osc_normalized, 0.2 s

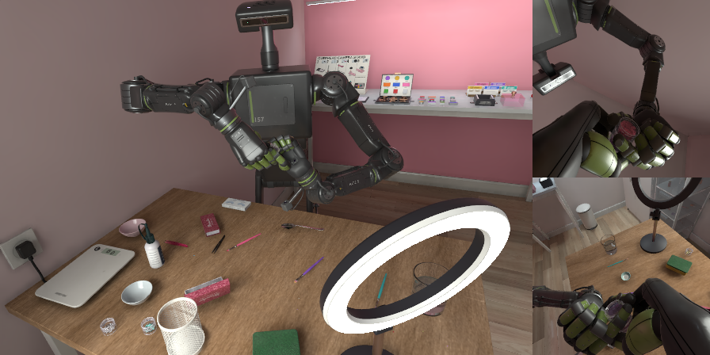R 439 25 289, -57 39 -72, 80 47 -38, 8, tips 15 26 124, 16 54 125, 7 44 66, -10 41 61, -22 40 55. L 456 23 337, 66 -35 67, 73 49 -47, 0, tips 18 -32 123, 18 -48 122, 6 -46 60, -10 -43 56, -22 -42 51. Base. Camera 1202 111 621, -89 -12 -45, -10 99 -8

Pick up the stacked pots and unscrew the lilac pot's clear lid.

[-0.004, 0.003, 0.008, 0.005, 0.031, 0.036, 1.00, 0.000, 0.000, 0.000, 0.000, 0.000, 0.000, 0.000, 0.000, 0.000, 0.000, 0.000, 0.000, 0.000, 0.000, 0.000, 0.000, 0.000, 0.000, 0.000, 0.000, 0.000, 1.00, 0.000, 0.000, 0.000, 0.000, 0.000, 0.000, 0.000, 0.000, 0.000, 0.000, 0.000, 0.000, 0.000, 0.000, 0.000, 0.000, 0.000, 0.000]
